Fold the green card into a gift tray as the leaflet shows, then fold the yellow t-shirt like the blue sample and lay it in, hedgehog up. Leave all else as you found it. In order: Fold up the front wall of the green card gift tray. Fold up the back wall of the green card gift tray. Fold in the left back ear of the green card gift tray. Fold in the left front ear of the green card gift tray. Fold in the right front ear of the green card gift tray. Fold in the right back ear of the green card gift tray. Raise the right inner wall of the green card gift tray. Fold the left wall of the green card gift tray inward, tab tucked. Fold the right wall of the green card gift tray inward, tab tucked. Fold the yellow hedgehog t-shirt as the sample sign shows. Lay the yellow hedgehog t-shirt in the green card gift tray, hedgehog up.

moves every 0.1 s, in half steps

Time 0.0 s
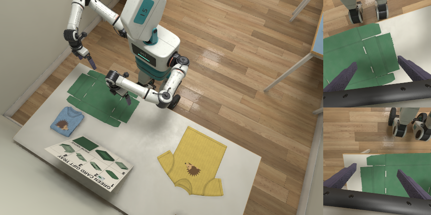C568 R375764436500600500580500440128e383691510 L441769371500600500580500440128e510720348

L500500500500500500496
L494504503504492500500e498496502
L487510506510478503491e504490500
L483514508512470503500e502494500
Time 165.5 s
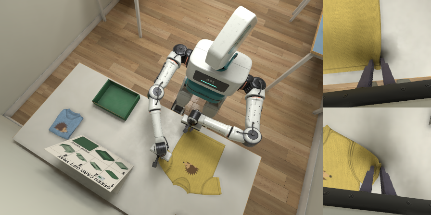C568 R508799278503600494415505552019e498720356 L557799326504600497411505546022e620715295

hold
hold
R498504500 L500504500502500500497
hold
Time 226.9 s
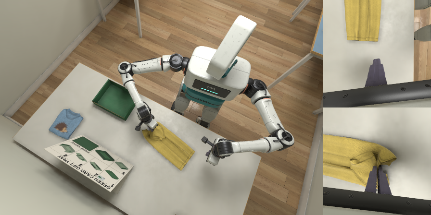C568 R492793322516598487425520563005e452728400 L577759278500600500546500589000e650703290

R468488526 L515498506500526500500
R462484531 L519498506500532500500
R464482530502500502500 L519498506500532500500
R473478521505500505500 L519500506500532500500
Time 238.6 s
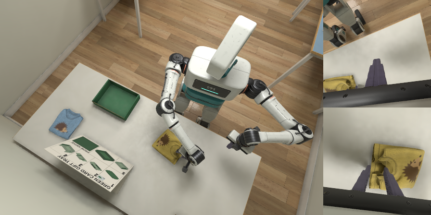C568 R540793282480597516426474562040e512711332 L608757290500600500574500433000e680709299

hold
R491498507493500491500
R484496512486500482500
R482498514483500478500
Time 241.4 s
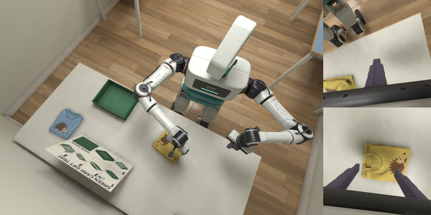C568 R529774291501600499423501564110e482700348 L608757290500600500574500433000e680709299

R455476539e465478538
R473486525e481482524
R491496509e495496505
hold
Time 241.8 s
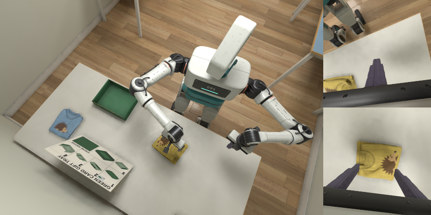C568 R524772296500600499423501564110e476697354 L608757290500600500574500433000e680709299

hold
hold
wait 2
R502498498
hold
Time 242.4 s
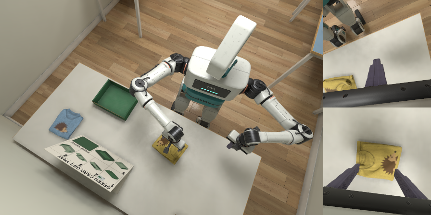C568 R524772295500600500423501564110e477697354 L608757290500600500574500433000e680709299

hold
hold
R498524502502500502500
R496546503503500504500
R496556503503500504500
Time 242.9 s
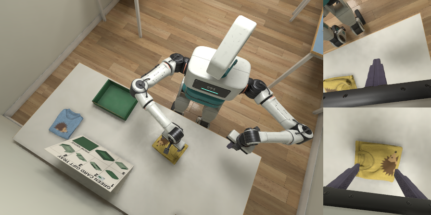C568 R524777296499600501423499564110e477699352 L608757290500600500574500433000e680709299

R496554503503500504500
R496554503503500504500
R496552503
R496542501502500502500
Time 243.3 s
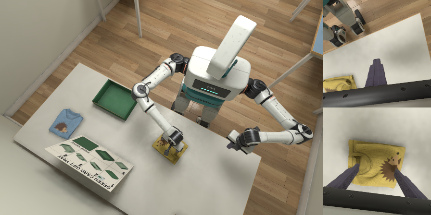C568 R523788296496600503423495564110e478705350 L608757290500600500574500433000e680709299

R498528500
R500524500
R500524500
R500524500
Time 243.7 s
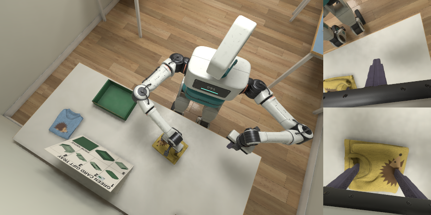C568 R523794296495600504423494564110e479708349 L608757290500600500574500433000e680709299

R502522500
R500514500
hold
hold
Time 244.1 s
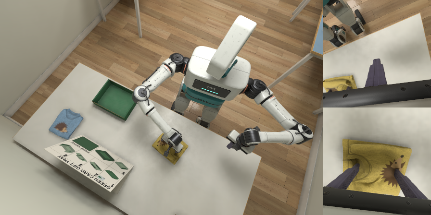C568 R523797296495600504423494564110e479709349 L608757290500600500574500433000e680709299

hold
hold
R500502500
hold
R500504500
R500504500500500500494
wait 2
R500504502502502502494
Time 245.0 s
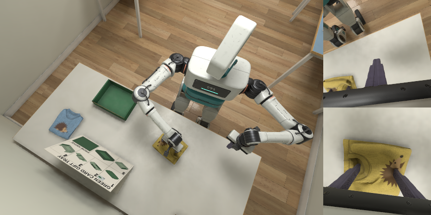C568 R523797296496600503423494564099e479709349 L608757290500600500574500433000e680709299

hold
R498504502502500502494
R498504502
R498504502504500502494
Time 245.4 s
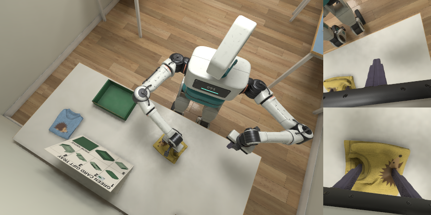C568 R523797296495600504423493564087e479709348 L608757290500600500574500433000e680709299

hold
R500504502504500502494
hold
R498504502502500502494
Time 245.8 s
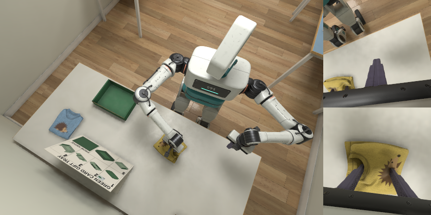C568 R523797296494600505424492564076e480709347 L608757290500600500574500433000e680709299

hold
R498504502502500500494
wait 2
R500504502
hold
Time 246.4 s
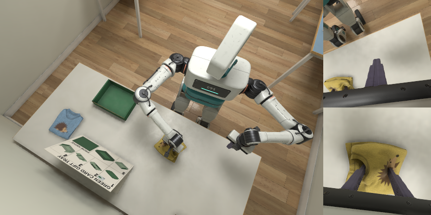C568 R523797296494600505424492564070e480709347 L608757290500600500574500433000e680709299

R500504502500500502496
hold
R500504502502500502496
R500504502504500502500
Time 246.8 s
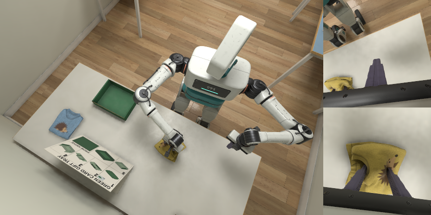C568 R523797296493600505424491564062e481709347 L608757290500600500574500433000e680709299

R498504502506498503496
R498504502505498505500
R498504502503500504496
R498504502503500504500
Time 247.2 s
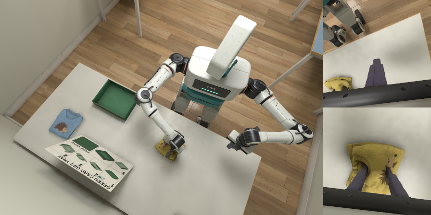C568 R523797296491599508424488563055e482709346 L608757290500600500574500433000e680709299

R498504502505500507496
R498504502507500509500
R498504502507500509496
R498506504507500507500
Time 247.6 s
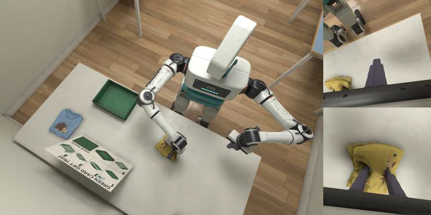C568 R523797296486598511424482563047e486709343 L608757290500600500574500433000e680709299

R498506504505500505496
hold
R498506504504500502496
hold
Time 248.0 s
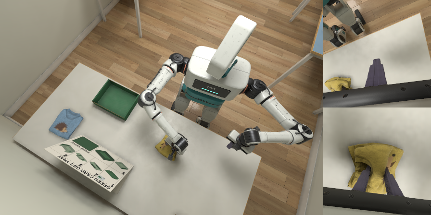C568 R523797296484598513425480562040e487709342 L608757290500600500574500433000e680709299

R498506502502500502496
hold
R498506502502500500496
hold
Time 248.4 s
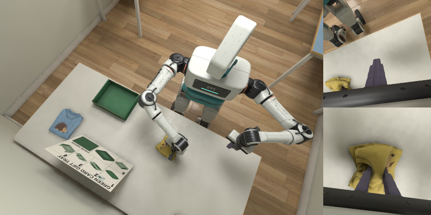C568 R523797296484598513425479562032e488709342 L608757290500600500574500433000e680709299

R500506502500500500496
hold
R498504502502502500496
hold
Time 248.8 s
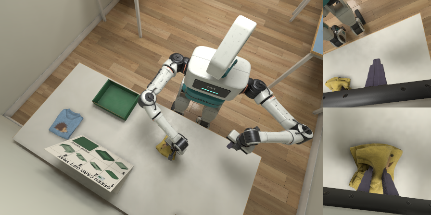C568 R523797296484598513425479563026e487709342 L608757290500600500574500433000e680709299

R500504502500500500496
hold
R500504502502500500496
R500504502502500500500
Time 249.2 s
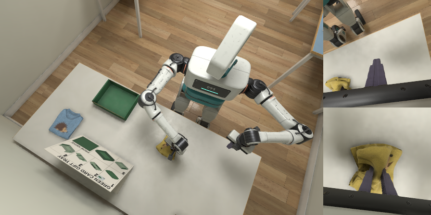C568 R523797296484598513425479563022e488709342 L608757290500600500574500433000e680709299

R500506502500500500496
hold
hold
hold
R498504500502500500496
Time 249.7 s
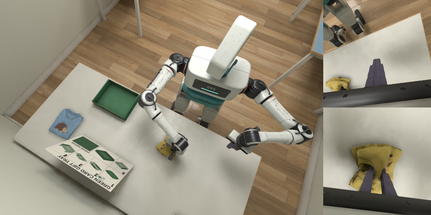C568 R523797296484598513425479563020e488709342 L608757290500600500574500433000e680709299

hold
R500506500500500500500
hold
R500504500500500500496
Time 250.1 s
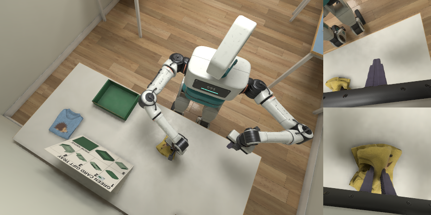C568 R523797296483598514425478563019e488709342 L608757290500600500574500433000e680709299

hold
hold
R500492502500500498506
R500480502
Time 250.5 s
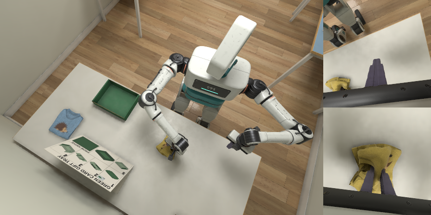C568 R523796297484598514425478562017e488709342 L608757290500600500574500433000e680709299

R500474500500500500506
R500472498
R500470500
R500470500
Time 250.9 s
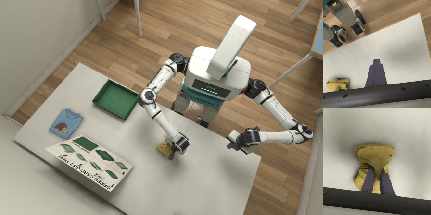C568 R523790296483598514425479562016e487706343 L608757290500600500574500433000e680709299

R500472500
R500474500
R500484500
R500494500
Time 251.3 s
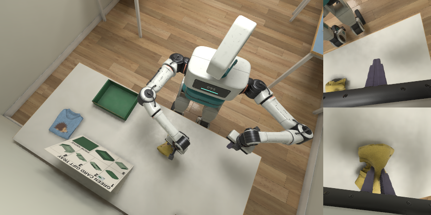C568 R523785296484598514425479562016e487703344 L608757290500600500574500433000e680709299

hold
hold
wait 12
R477480519500498500500
R455462537
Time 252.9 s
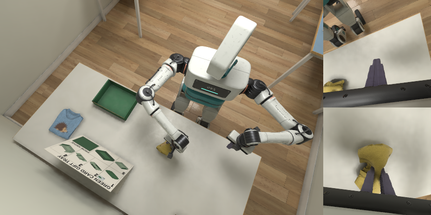C568 R520782299483598513424479562016e485702345 L608757289500600500574500433000e680709299

R448454546500498500500
R450454546502496500500e453468553
R450454544502496500500
R448454544502496500500
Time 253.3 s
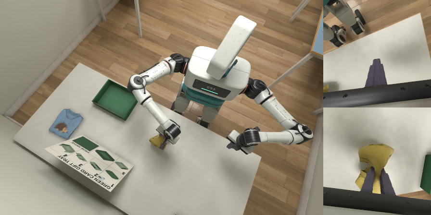C568 R508772309483598513423479560016e474696357 L608757290500600500574500433000e680709299

R446460546
R446466548502496500500
R443474549
R441480551500496500500
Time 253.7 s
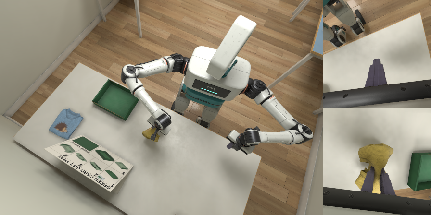C568 R496765320483598512421479558016e465694370 L608757290500600500574500433000e680709299

R441482553500496500500
R441482553502496502500
R439482551502496502500e476504565
R439482551502496500500e477506572
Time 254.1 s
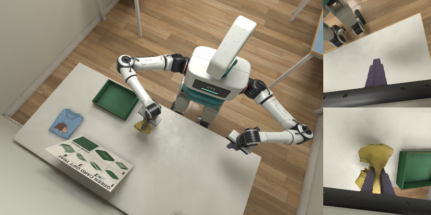C568 R483761331482598511419479555016e457695386 L608757290500600500574500433000e680709299

R439486553502496500500
R439492553502496500500
R439498553500496500500
R439500553500496502500
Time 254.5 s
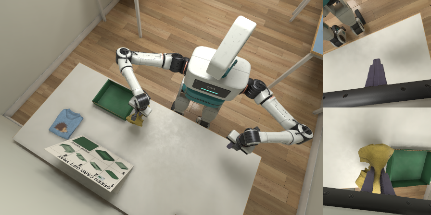C568 R469760343483598511417480553016e453700403 L608757290500600500574500433000e680709299

R439500553502496502500
R439500553502496500500
R439498553502496500500
R439498553500496502500
